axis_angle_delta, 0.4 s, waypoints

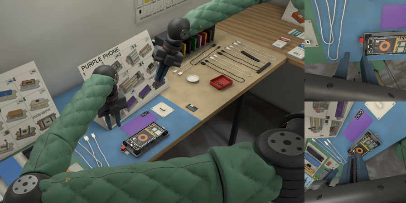R 711 60 239, 8 39 -92, -50 -78 -38, 9. L 682 302 154, -7 -3 -100, -19 -98 4, 24. Base. Camera -92 758 994, 59 -49 -64, -64 -77 0

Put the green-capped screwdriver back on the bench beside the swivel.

right position: 2.1 -3.3 -0.1; rotation: 0.48 -0.27 0.83 26.3; gripper: 0.0
left position: 0.4 -4.8 2.8; rotation: -0.28 -0.51 -0.81 22.2
base: 0.0 0.0 0.0
